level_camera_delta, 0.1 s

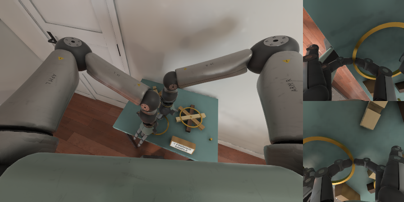R 84 603 294, 0 100 -1, 78 1 62, 2, tips 0 -12 129, 23 94 137, 0 8 131, -23 93 137. L -12 603 191, 0 100 0, 78 0 62, 2, tips 0 12 129, 23 -89 140, 0 -8 130, -23 -90 139. Base. Camera 632, 0 82 57, 100 0 0

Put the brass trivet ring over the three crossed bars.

R502476513501506500498t500515490i500495504m500477483r500495504 L499476515500505500498t500486490i500505502m500522483r500502501 B500500500
